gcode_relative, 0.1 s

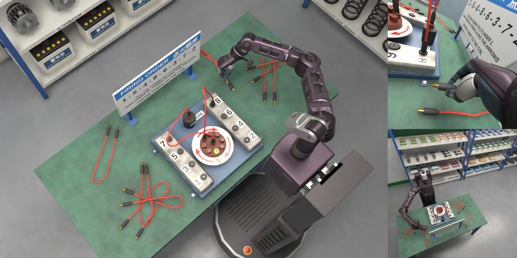R 545 -154 108, -19 12 -97, 52 85 1, 3, tips 9 28 104, 14 49 105, 6 38 53, -8 36 47, -18 35 43. Base. Camera -44 571 1744, 28 -25 -93, -66 -75 1

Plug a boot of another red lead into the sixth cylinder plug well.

G91 G1 X-5.4 Y3.0 Z7.7 A-1.6 B-3.6 C4.8 S0.0
M100 (thumb) -0.3 -4.2 2.1
M100 (index) -1.5 4.0 1.9
